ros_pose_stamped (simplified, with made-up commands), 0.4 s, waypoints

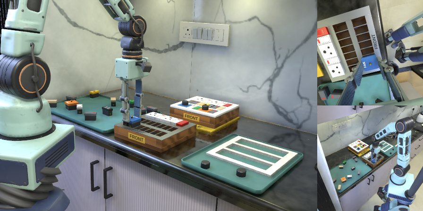R 308 -208 82, -1 -1 -100, -89 46 0, 43. Base. Camera -719 -489 421, 94 18 -28, 19 -98 3
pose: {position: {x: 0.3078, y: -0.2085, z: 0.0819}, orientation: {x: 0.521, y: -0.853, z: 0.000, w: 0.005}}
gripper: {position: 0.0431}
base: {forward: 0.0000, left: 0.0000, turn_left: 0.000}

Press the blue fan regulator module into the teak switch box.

pose: {position: {x: 0.3079, y: -0.2094, z: 0.0723}, orientation: {x: 0.521, y: -0.854, z: -0.001, w: -0.001}}
gripper: {position: 0.0335}
base: {forward: 0.0000, left: 0.0001, turn_left: 0.000}
